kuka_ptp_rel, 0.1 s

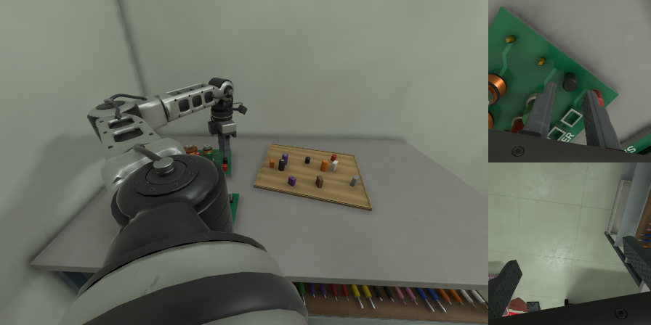R joints 158 36 -122 91 -39 105 -134, 353 -196 374, 0 0 -100, 0 100 0, 110. L joints 94 115 -90 85 -92 94 -21, 182 663 68, 0 1 -100, 16 -99 -1, 30. Torso joints 312. Base. Head 72 33. Camera 67 85 405, 26 79 -55, 95 -31 0

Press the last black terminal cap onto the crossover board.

L: PTP_REL {A1 -0.37, A2 -1.77, A3 0.76, A4 -0.29, A5 0.16, A6 0.50, A7 1.48}
L: GRIP(31.1)
